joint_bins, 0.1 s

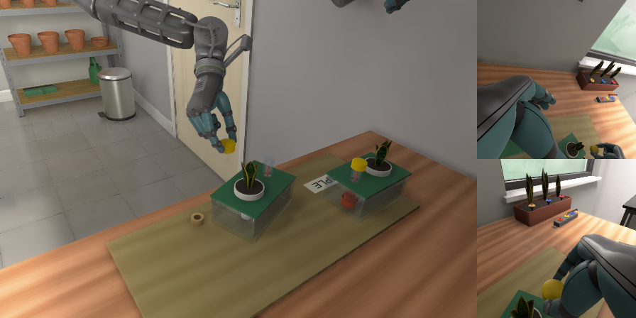R joints 1 44 -44 108 -17 -72 135, 456 -286 209, 46 20 -87, 41 -91 1, 17, tips 15 25 124, 15 68 126, 6 44 65, -10 42 57. L joints 19 22 -22 116 54 -75 57, 485 25 488, -25 -79 -57, -96 11 27, 96, tips 15 12 123, 21 -106 124, 4 -106 125, -13 -107 122. Torso joints 709. Camera 942 -614 541, -68 50 -54, 57 82 4

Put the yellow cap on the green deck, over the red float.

132 120 123 130 125 122 124 6 128 128 128 128 128 128 128 128 128 128 128 128 128 128 128 128 128 128 128 255 128 128 128 128 128 128 128 128 128 128 128 128 128
